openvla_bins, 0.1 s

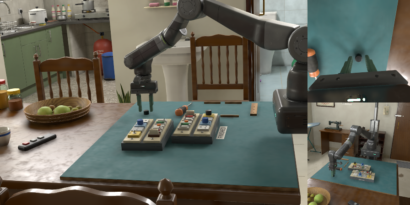R -34 27 1946, 7 96 26, -98 2 21, 39. Base. Camera 573, -7 -96 -26

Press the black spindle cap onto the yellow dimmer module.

128 129 128 128 128 128 90 128 128 128
